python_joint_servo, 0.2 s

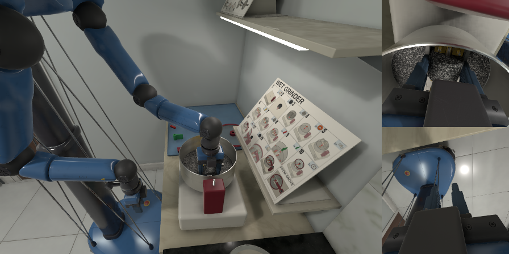R joints 0 -36 116 0 -80 0, 204 -216 74, 0 0 -100, 0 -100 0, 26. L joints -42 37 54 0 -91 -50, 501 -161 183, 0 0 -100, -100 2 0, 59. Torso joints 822. Base. Camera 409 -620 758, 4 80 -59, 100 -8 -4
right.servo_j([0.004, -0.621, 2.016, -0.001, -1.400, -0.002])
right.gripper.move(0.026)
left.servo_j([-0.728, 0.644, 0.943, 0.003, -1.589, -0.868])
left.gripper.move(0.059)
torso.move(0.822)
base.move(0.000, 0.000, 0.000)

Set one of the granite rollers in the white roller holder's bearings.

right.servo_j([0.005, -0.620, 2.016, -0.001, -1.402, -0.003])
left.servo_j([-0.727, 0.645, 0.936, 0.004, -1.581, -0.869])
left.gripper.move(0.074)
